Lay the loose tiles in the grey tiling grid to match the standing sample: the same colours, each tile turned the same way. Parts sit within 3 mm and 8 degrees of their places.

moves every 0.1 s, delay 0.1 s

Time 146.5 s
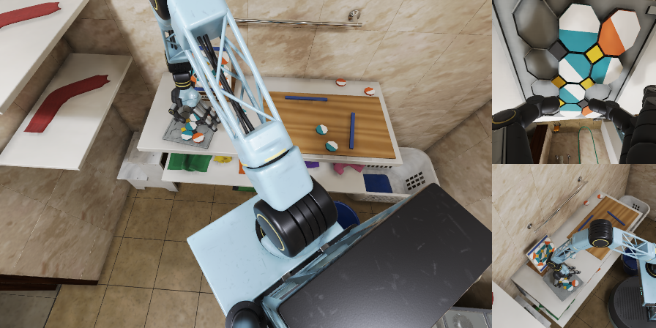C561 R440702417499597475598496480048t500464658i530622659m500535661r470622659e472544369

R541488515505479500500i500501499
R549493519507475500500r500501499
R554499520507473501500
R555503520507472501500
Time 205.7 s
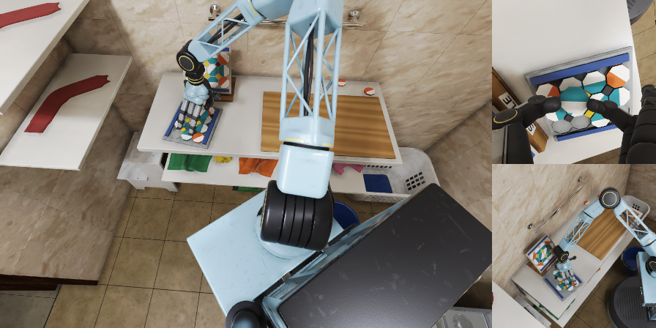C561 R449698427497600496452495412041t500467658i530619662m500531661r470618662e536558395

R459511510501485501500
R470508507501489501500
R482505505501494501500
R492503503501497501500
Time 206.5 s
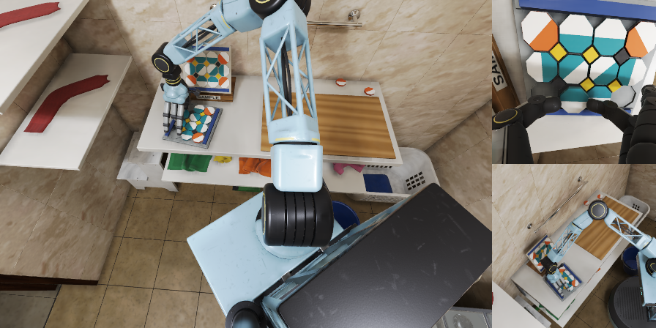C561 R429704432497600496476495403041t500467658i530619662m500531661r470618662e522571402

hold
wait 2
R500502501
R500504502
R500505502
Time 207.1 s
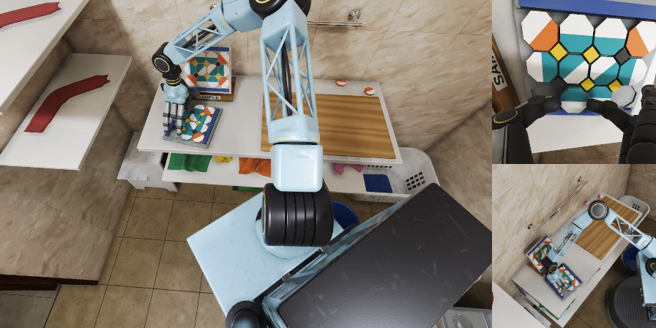C561 R429704432497600496476495403041t500467658i530619662m500531661r470618662e522571402

R501505501
R501505500
R500504500
R500503500
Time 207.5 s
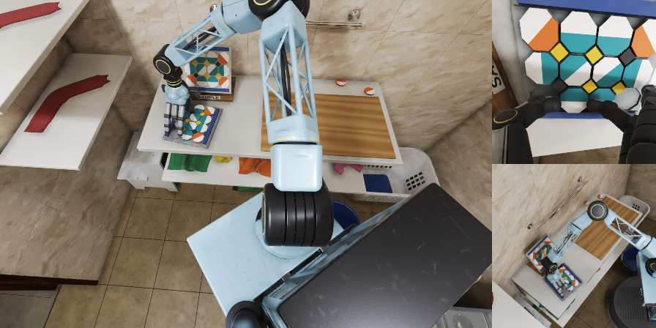C561 R429706433497600496476495403041t500467658i530619662m500531661r470618662e521573403

R500502500
hold
hold
hold
hold
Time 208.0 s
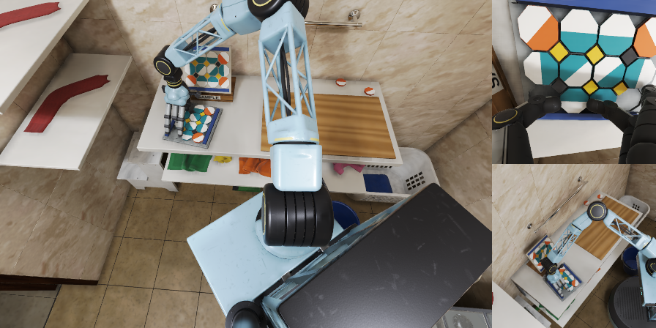C561 R429707433497600496476495403041t500467658i530619662m500531661r470618662e521573403

hold
Rt500501500m500499499
Rt500501500m500499500
Rt500499500m500501500
hold
Rt500498500m500502500
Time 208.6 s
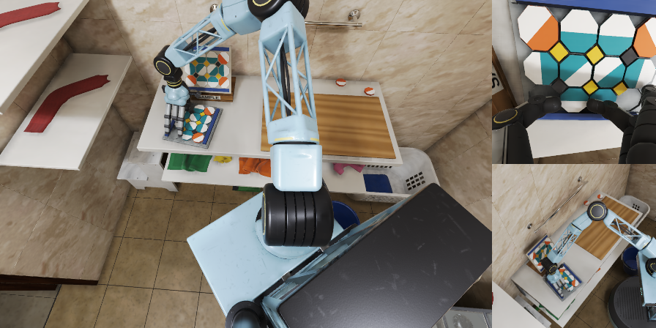C561 R429707433497600496476495403042t500467658i530619662m500531661r470618662e521573403

Rt500497500i500503498m500502500r500503498
Rt500498500i500504497r500505496
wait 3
R500499500
R500497500
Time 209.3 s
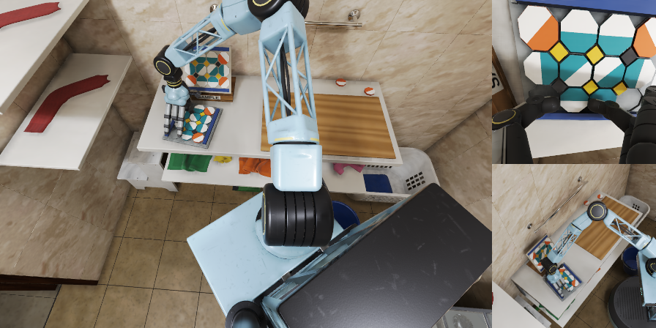C561 R429707433497600496476495403046t500464658i530623659m500533661r470623658e521573403

R500494500i500501499
R500491500r500501499
R503488501500501500500t500498501m500502501e507495498
R507485502500502501500i500502498r500501499
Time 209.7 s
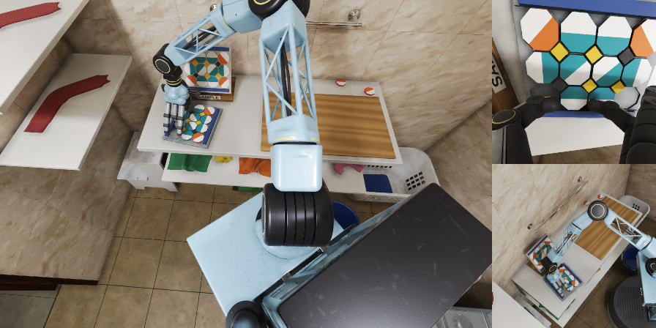C561 R429705433497600496476495403046t500464658i530623659m500533661r470623658e521572402

R517481505500504502500m500501500
R528478508501507502500i500503497
R542477512501511503500
R554478516501514505500e552476483
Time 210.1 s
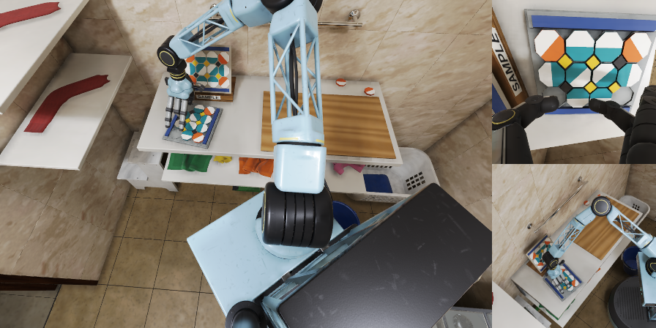C561 R435697435495600497471496404049t500463659i530622659m500535661r470624657e529566400

R562482519502516506500e558479481
R565490519502517506500i500504496e555482480
R564496518502517506500e549485479
R564499518503517505500e546487479
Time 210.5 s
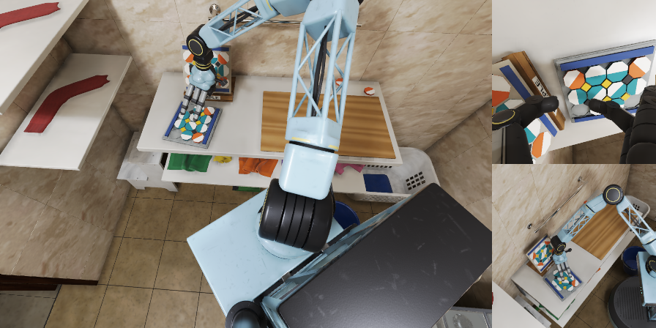C561 R459690442487599502451495413049t500462659i530622659m500535661r470624657e550557392

R564500518504517505500
R564500518504517505500
R564501518504517505500
R563500518505517504500
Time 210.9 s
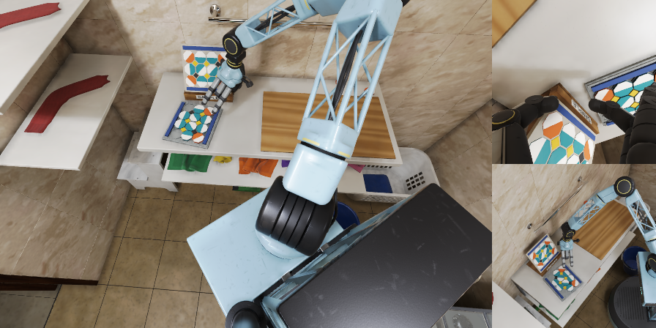C561 R485690450481598511431495427049t500462659i530622659m500535661r470624657e568552383

R563500517505517504500e529492478
R563500518505517504500e528494479
R565500519505517503500e524494480
R563500518506517503500e518493481
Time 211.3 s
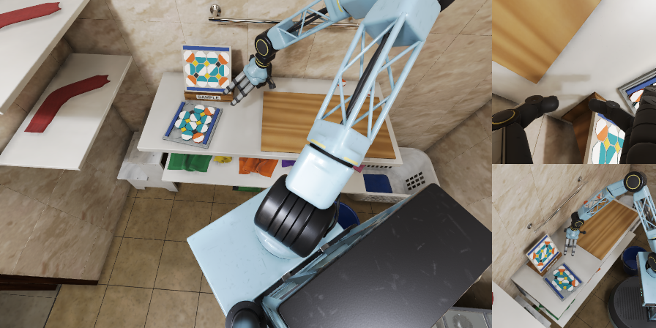C561 R512690457479595522416494446049t500462659i530622659m500535661r470624657e580549374

R562500517506517502500e514493483
R563500518506517502500
R563500519506516501500
R563500518506515501500
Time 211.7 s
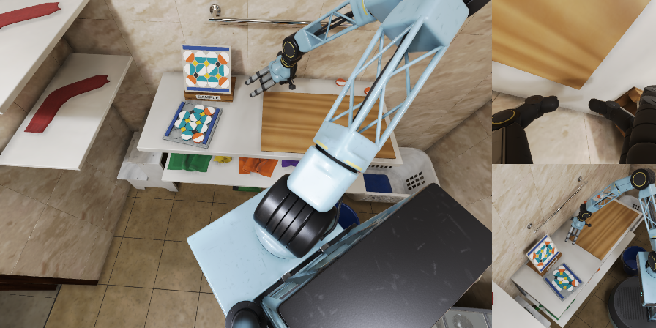C561 R538690465482592534406494467049t500462659i530622659m500535661r470624657e588547367

R562500518505512501500
R563500519504509500500
R563502519503506500500
R562503519502504500500
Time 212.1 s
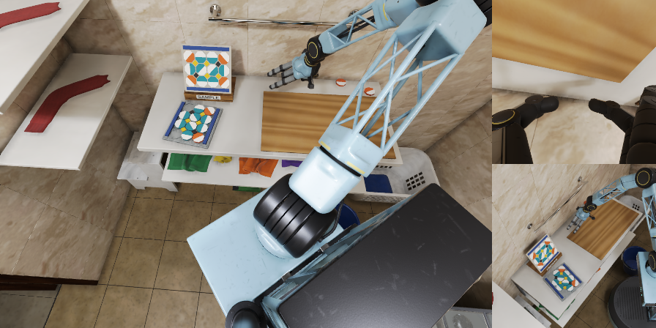C561 R564690473487589543401493484049t500462659i530622659m500535661r470624657e595549362

R563508518e543538489
R564516519e542545492
R563522519e538550495
R563522520e533550496
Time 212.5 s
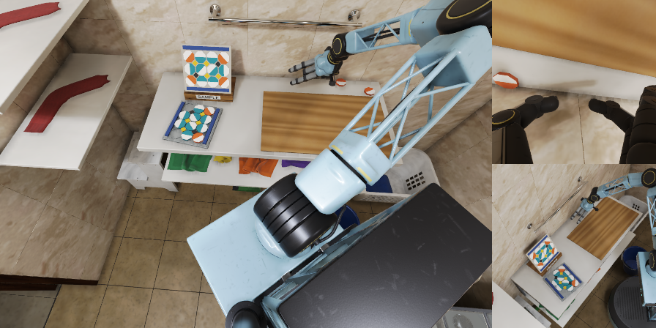C561 R590693481488589544401493487049t500462659i530622659m500535661r470624657e613564358

R559519518e527547497
R554516517e520542499
R544514514e514535500
R533510511
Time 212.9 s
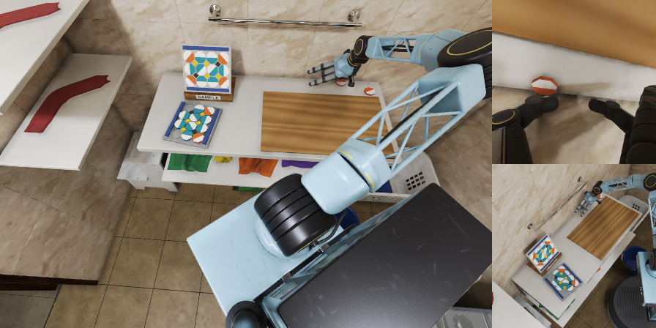C561 R615702488488589544401493487049t500462659i530622659m500535661r470624657e625584356

R522506507
R511503504
R504501502
R501501500
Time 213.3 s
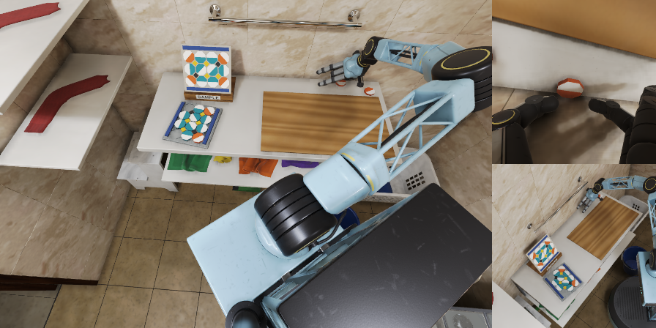C561 R625705491488589544401494487049t500462659i530622659m500535661r470624657e627593357

hold
hold
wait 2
R501502500
R502505500
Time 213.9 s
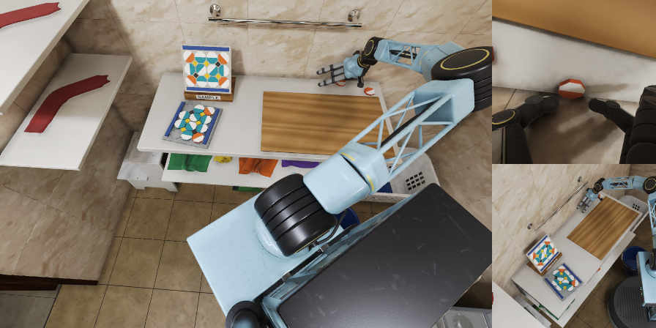C561 R626705491489589545401494488049t500462659i530622659m500535661r470624657e627593357

R502508499
R502509499
R502510500
R501509500t500502498i500503498m500499499
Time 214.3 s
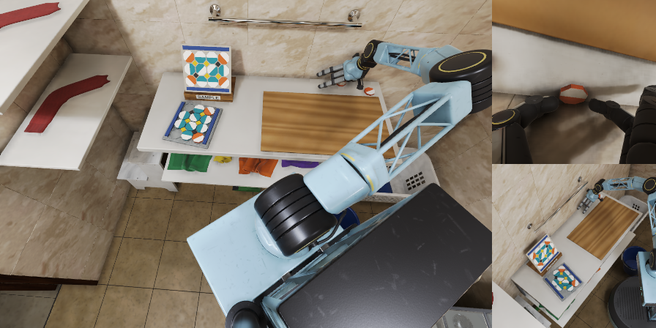C561 R627709491489589545401494488049t500462659i530622659m500535661r470624657e628595357

R500506500t500505498m500495499
R500503499t500505499
Rm500495500
Rt500499501m500498499
Rt500499500i500494505m500495498r500494505
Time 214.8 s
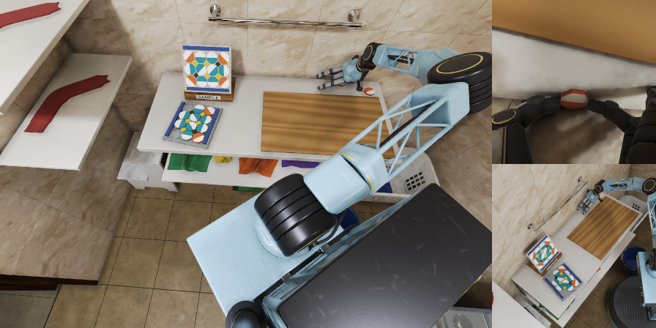C561 R627711491489589545401494488044t500465658i530624657m500533661r470624657e628596358

Rt500501500i500493506r500493506
Rt500501499i500492506m500496499r500492506
R500501500i500492506r500492506
Rr500492506
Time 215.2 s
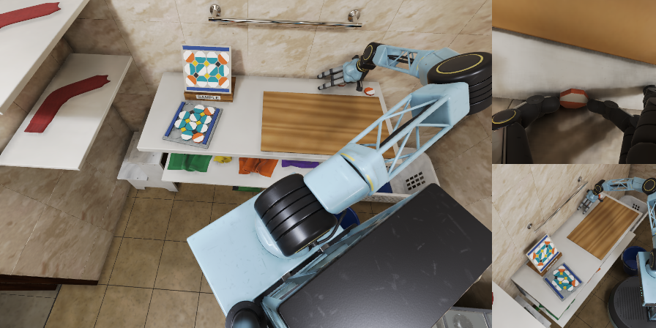C561 R627711491489589545401494488044t500464658i530620661m500531660r470616663e628596358

R500500500t500502499i500492506r500492505
R500499500r500493504
hold
R500499500i500492506r500498502
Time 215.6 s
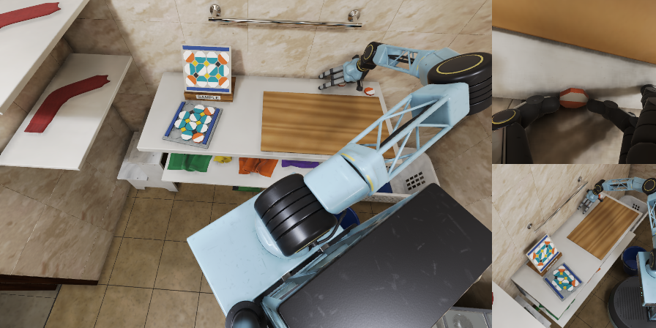C561 R627710491488589544401493488043t500464658i530617663m500531660r470607670e628597357

hold
Ri500492505
Rt500502499i500492505
Ri500492505
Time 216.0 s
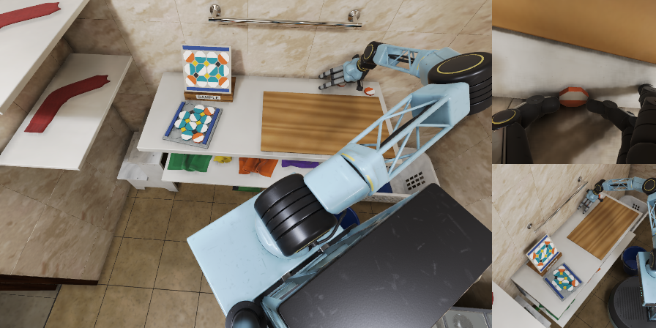C561 R627710491488589544401493488042t500465658i530615664m500530660r470606671e628596357

R501499500i500493505r500500499
R501497500t500504499m500496499
R501494497
R501490493i500493505
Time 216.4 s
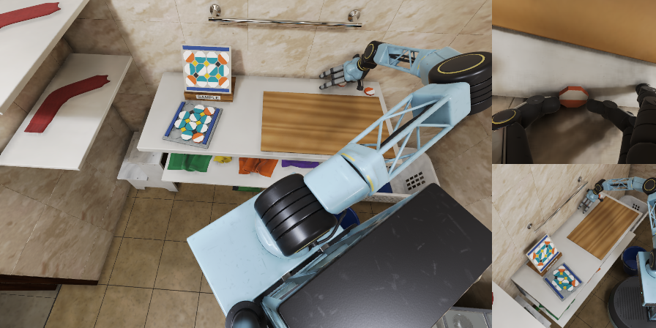C561 R627709491488589544401493488042t500465658i530612667m500530660r470605671e628596357

R502485485
R503482476r500500501
R503480466
R504480460
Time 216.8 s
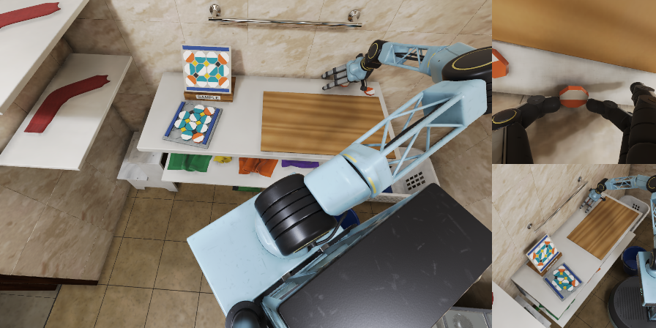C561 R628703483489589545401494488041t500466658i530606671m500531660r470606670e629589352

R505490456e512480464
R505503456
R504512460
R503512465r500501499
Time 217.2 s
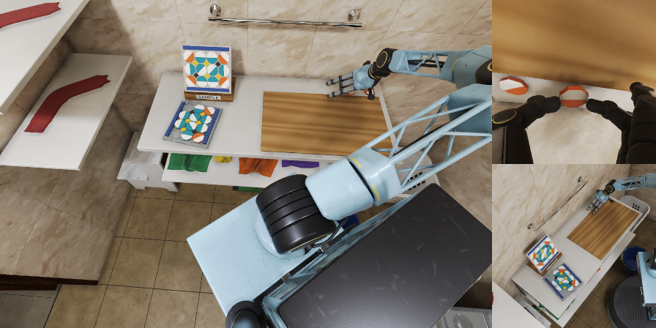C561 R629701466490589545401494488041t500466658i530606671m500531660r470606671e633579338

R502511472499499500500
R503509480e502496491
R501505489r500499500e499495498
R501503494e497494501
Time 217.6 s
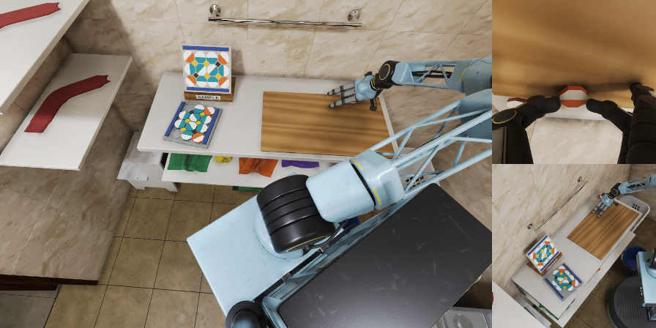C561 R631705456489589545401495487041t500466658i530606671m500531660r470606670e635577331

hold
hold
hold
hold
hold
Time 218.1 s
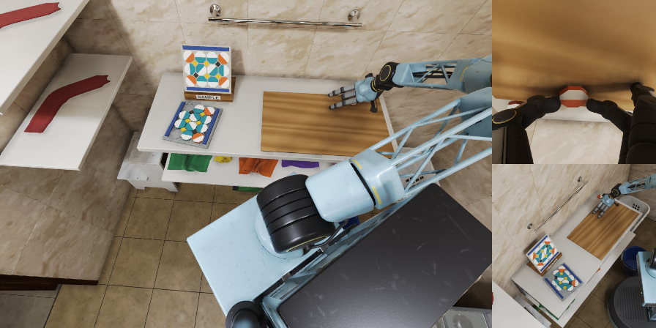C561 R631706455489589544401494487041t500466658i530606671m500531660r470605671e635575331

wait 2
R499501500
R499503500
R500503500
R500503499
R500504499
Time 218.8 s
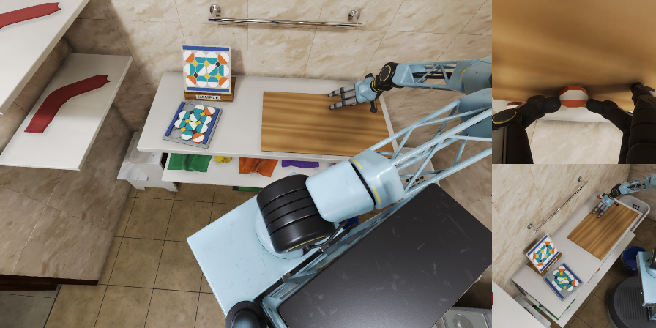C561 R631706455488589544401494487041t500466658i530607670m500531660r470605671e635576331

hold
R499503500
R499503500
hold
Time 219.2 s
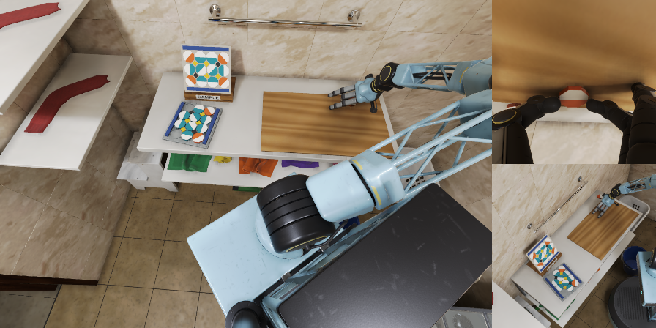C561 R631707455488589544401493487041t500466658i530607670m500531660r470605671e635577331

hold
Rt500501500i500499500m500498500
R499503499t500501500i500499500m500499500
R499502499t500499500i500500501m500501500
R500499500i500499501
